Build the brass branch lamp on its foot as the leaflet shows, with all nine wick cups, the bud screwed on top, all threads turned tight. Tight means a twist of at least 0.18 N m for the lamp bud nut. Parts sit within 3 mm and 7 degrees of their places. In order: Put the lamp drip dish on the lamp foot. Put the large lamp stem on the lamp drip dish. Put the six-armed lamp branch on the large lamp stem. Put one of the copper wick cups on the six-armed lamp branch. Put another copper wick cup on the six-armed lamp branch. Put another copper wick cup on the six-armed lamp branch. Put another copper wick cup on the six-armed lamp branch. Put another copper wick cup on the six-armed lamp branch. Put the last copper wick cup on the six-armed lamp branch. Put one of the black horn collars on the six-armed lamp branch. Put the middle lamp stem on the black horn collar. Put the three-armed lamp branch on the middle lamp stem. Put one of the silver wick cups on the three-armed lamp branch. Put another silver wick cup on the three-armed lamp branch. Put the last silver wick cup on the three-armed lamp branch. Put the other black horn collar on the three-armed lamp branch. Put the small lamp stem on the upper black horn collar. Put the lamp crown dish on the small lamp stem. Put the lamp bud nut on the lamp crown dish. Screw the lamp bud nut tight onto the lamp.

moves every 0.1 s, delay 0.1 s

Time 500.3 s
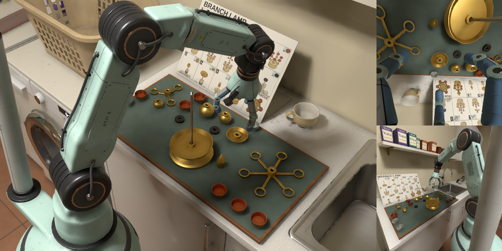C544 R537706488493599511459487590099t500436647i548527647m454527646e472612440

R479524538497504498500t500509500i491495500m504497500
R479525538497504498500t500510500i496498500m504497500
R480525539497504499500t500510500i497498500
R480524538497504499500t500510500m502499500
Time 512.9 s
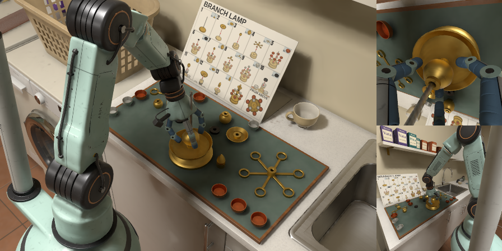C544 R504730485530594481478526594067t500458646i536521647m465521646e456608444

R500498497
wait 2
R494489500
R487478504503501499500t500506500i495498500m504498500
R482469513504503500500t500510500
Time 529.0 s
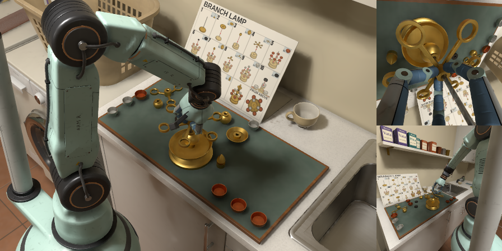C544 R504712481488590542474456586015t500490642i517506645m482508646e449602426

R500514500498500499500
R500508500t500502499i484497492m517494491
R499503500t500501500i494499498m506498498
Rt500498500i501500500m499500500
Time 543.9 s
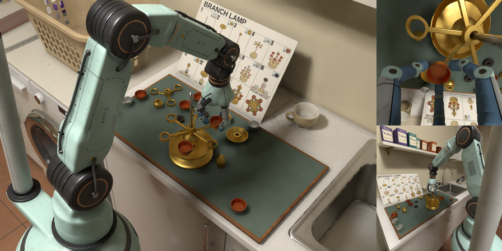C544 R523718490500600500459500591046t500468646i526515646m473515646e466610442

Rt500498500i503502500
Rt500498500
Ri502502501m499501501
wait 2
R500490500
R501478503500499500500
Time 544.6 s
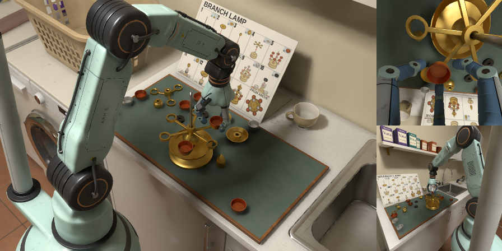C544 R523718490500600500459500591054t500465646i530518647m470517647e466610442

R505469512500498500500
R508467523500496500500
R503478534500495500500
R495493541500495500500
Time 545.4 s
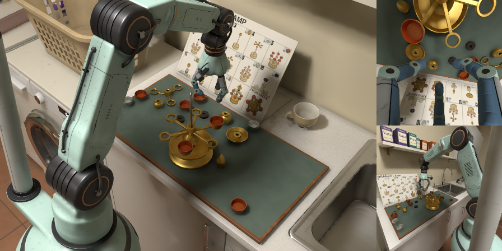C544 R519708512500600499449501586054t500465646i530518647m470517647e467613451

R473530531500495500500
R474529531501495500500
R474529530501495501500
R475528528501495501500
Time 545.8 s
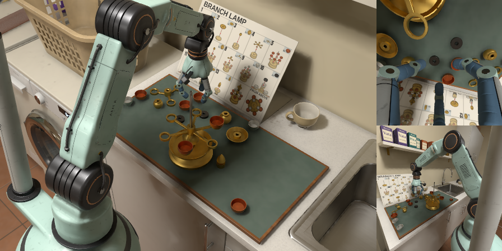C544 R506723528501600499442501581054t500465646i530518647m470517647e467620463

R480523523501496500500
R486516517501497500500
R493508508500498500500
R498502502
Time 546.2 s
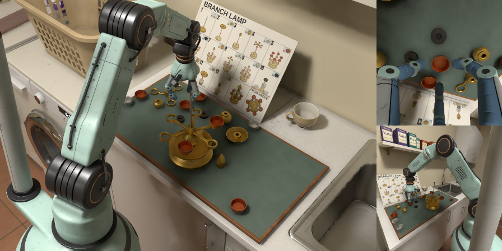C544 R499732536500600500437500578054t500465646i530518647m470517647e466624469

hold
hold
R501507500
R501515500
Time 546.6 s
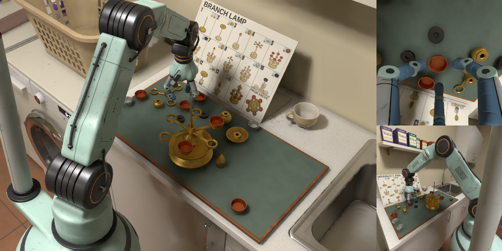C544 R498733537500600500437501578054t500465646i530518647m470517647e466625470

R501520500
R500519500t500505501i495497500m506497500
R500515500t500511501i490494500m511494500
R500510500t500512500i490494500
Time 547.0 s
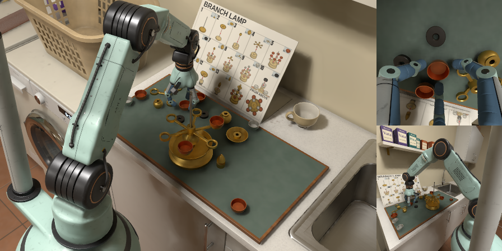C544 R498741537500600499437501578045t500469647i527516647m474515647e468628473

R500505500t500501499i498499499m503498499
Rt500502497i497498497m506496496
Rt500506496i493496496m510493494
hold
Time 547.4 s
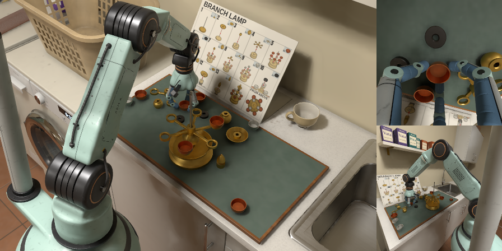C544 R498742537500600500437501578039t500471646i523513645m476515646e468629474

R500498500i494497498m508493496
R500491499
R500481497
R496471486500501500500
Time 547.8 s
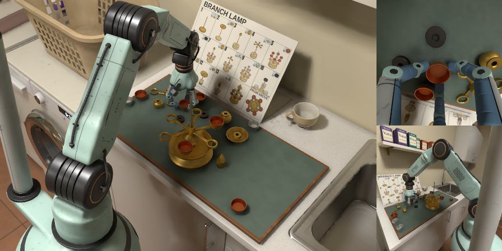C544 R498740537500600499437501578039t500471646i523513645m476515646e468628473

R493466474500503500500
R490464464500504500500
R488466459500504500500
R488467457500504500500
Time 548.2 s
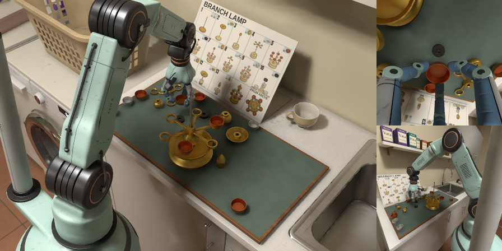C544 R494723522501600500441500581039t500471646i523513645m476514646e461614456

R488468457499504501500i494498498m507492497
R488471457499504501500
R488475458499504500500
R490483466499503500500
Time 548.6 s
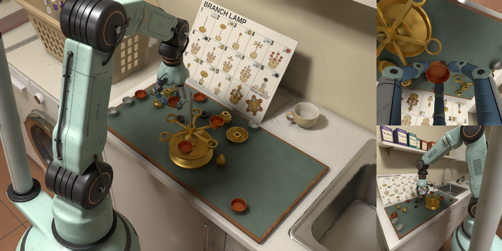C544 R490712506500600501445500584039t500471646i522513645m476514646e454607442

R493492476499502501500
R497498488
hold
R500500500
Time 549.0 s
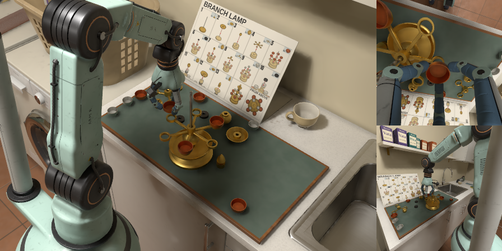C544 R487709497500600500448500585039t500471646i522513645m475514646e449603432

hold
R500501500
R501507501
R502514502
R501517502
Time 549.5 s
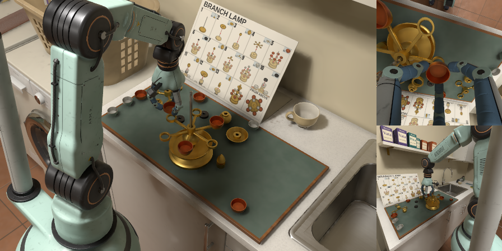C544 R487710497500600500447500585039t500471646i522513645m475514646e449603432

R501517501i496497498m508492496
R500513500
R500509500t500505498i497498499m506494497
Rt500502500i499500500m502498500
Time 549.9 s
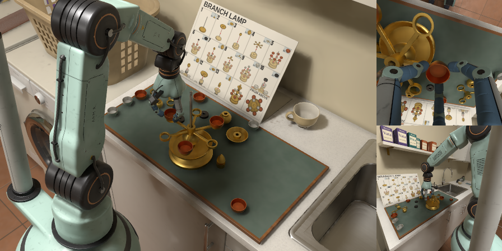C544 R488717498500600499447500585039t500471646i522513645m475514646e452605436

R500501500t500499500i501501500m499501500
Rt500497500i503502500m497502500
Rt500496500i504503500m496502500
Ri503502500
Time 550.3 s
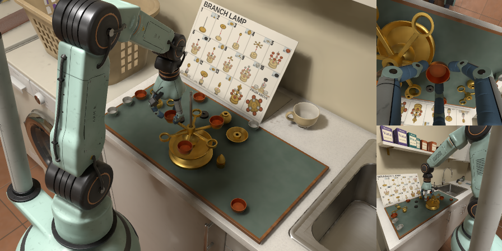C544 R488718498500600500447500585042t500469646i524514645m474515646e452605437

Ri504502500m497502500
Rt500499500i504502501
Rt500499500
Rm499501500
Rt500499500
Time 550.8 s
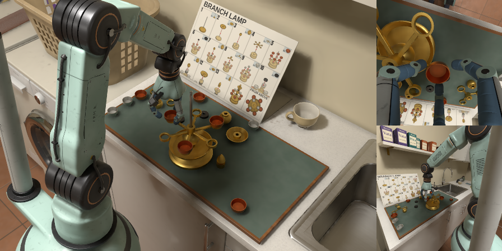C544 R488718498500600500447500585053t500465646i530517646m470518646e452605437

Ri501501500
hold
R500498500
R500490500
R497482503
R487480512
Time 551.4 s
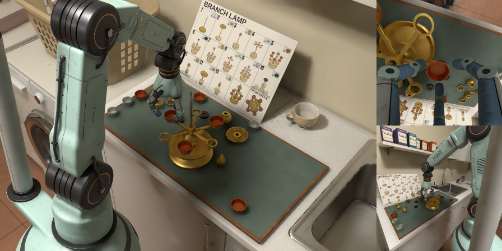C544 R488715498500600500447500585054t500465646i530518646m470518646e451605436

R477484523
R472493532
R472503537
R475512539
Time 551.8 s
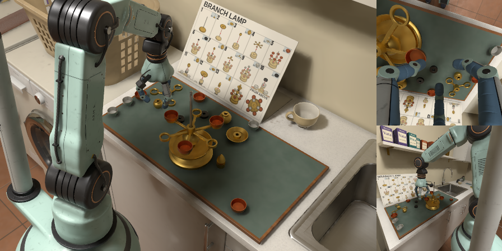C544 R478710509500600499448501585054t500465646i530518646m470518646e450605437

R478517540
R481520540
R483522540
R484523540
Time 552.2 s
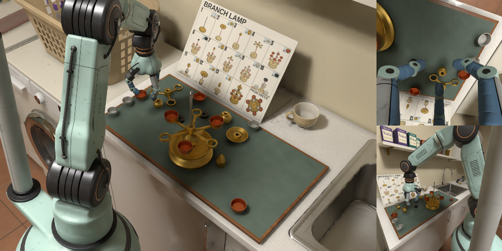C544 R467719529500600499448501585054t500465646i530518646m470518646e451612456

R484524539
R484523539
R485521537
R488517529
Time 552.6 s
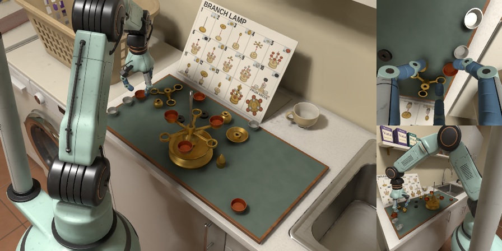C544 R460729546500600499448501585054t500465646i530518646m470518646e450621472

R491513520
R496506510
R499502503
hold
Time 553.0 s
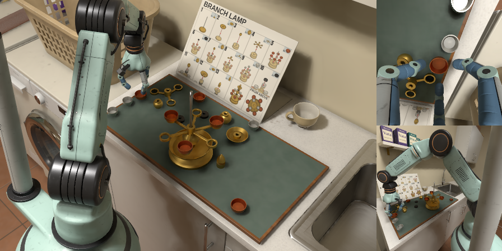C544 R458732551500600499448500585054t500465646i530518646m470518646e450625477

hold
R501507501
R501514503
R500519503
R500520502t500505500i496497500m504497500
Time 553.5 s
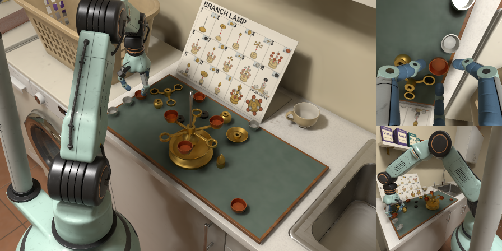C544 R458735552500600500447500585054t500465646i530518646m470518646e450627478

R500515501t500511500i490494500m510494500
R500510500
Rt500502500i499499500m501500500
R500502500i499499499m503498498
